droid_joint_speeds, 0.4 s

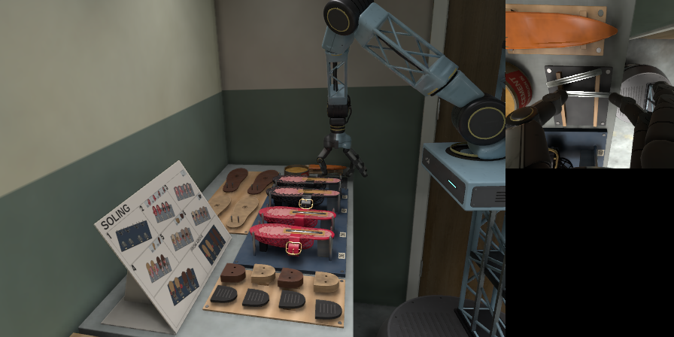R joints 11 46 -46 122 58 38 92, 422 -404 30, 0 0 -100, -98 17 0, 75, tips 0 -52 176, 30 112 167, 0 46 178, -30 114 166. Torso joints 488. Camera 593 1146 604, 12 -94 -33, -99 -10 -6

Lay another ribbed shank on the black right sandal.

[-0.05, -0.05, -0.06, 0.01, -0.06, 0.04, 0.05, 0.61, 0.000, 0.000, 0.000, 0.000, 0.000, 0.000, 0.000, 0.000, 0.000, 0.000, 0.000, 0.000, 0.000]
